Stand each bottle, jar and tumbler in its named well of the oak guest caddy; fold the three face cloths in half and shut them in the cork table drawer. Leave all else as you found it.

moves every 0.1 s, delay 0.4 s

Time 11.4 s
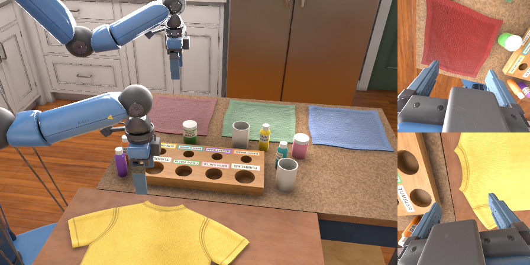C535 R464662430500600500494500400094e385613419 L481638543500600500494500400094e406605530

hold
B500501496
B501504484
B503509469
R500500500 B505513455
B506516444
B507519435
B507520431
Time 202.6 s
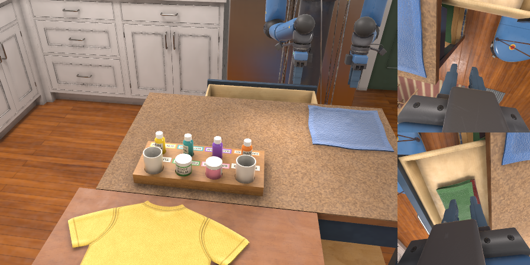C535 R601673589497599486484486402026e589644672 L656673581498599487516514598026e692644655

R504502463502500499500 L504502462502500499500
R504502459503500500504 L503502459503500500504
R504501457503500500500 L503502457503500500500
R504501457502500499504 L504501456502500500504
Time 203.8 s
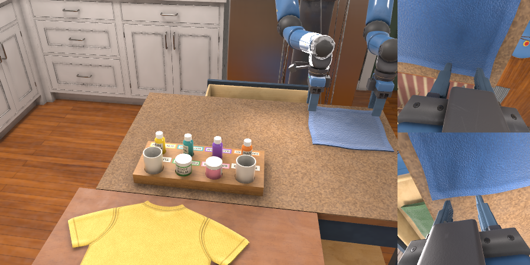C535 R605676542499600498484498401048e595627624 L660676532500600498516502599050e681629612

R500512493 L500512493
R500508496 L499508496
R499504499 L499505498
L500501500
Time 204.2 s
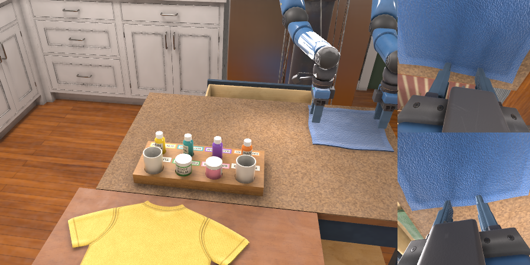C535 R605680531500600500484500401048e596614611 L661680521500600500516500599049e680619599

R500500501
hold
hold
hold
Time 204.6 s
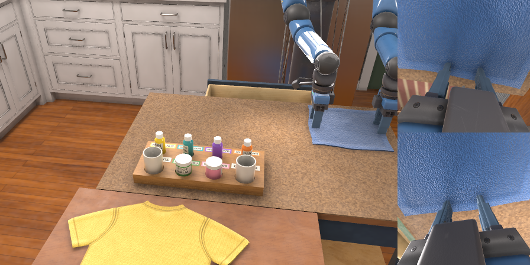C535 R605683529500600500484500401051e596610607 L660684519500600500516500599049e679616596

R500500500 L500500500
R500502500 L500501500
R500503500 L500502500
R500503500 L500502500
R500503500500500500497 L500502500
R500503500 L500502500
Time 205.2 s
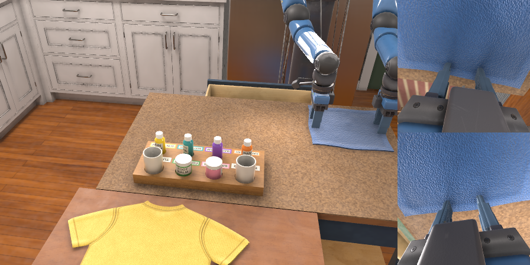C535 R605684529500600500484500401051e596610607 L660684519500600500516500599049e679616596

L500502500
R500503501
R500503501500500500496 L500503500500500500494
hold
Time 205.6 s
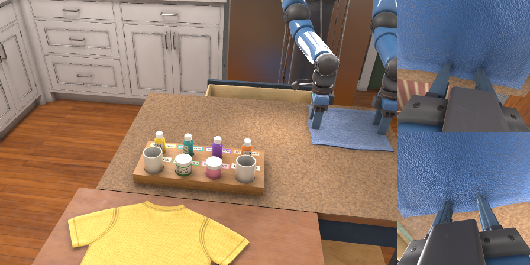C535 R605685529500600500484500401051e596610607 L660684519500600500516500599049e679616596

R500504500
hold
R500503500
hold
